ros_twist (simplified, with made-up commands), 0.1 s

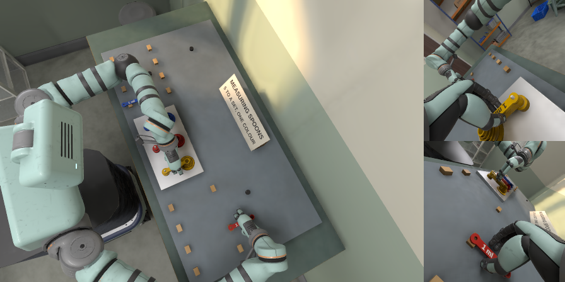R 616 -366 26, 0 0 -100, 0 100 0, 25, tips 12 20 105, 17 58 106, 3 58 105. L 482 -92 62, 1 -1 -100, -5 100 -1, 9, tips 13 -28 105, 18 -49 106, 3 -50 105. Base. Camera 478 -265 898, 19 24 -95, 90 -42 8

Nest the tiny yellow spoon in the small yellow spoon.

right_twist: {linear: {x: 0.000, y: 0.000, z: 0.000}, angular: {x: 0.00, y: 0.00, z: 0.00}}
right_gripper: {position: 0.023}
right_thumb: {thumb_x: -0.001, thumb_y: 0.036, thumb_z: 0.000}
right_index: {index_x: 0.005, index_y: -0.030, index_z: 0.000}
right_middle: {middle_x: 0.000, middle_y: -0.025, middle_z: 0.000}
left_twist: {linear: {x: 0.000, y: 0.000, z: 0.000}, angular: {x: 0.00, y: 0.00, z: 0.00}}
left_gripper: {position: 0.000}
left_thumb: {thumb_x: -0.005, thumb_y: 0.034, thumb_z: 0.013}
left_index: {index_x: 0.001, index_y: -0.030, index_z: 0.019}
left_middle: {middle_x: -0.002, middle_y: -0.010, middle_z: 0.003}
cmd_vel: {linear: {x: 0.000, y: 0.000}, angular: {z: 0.00}}
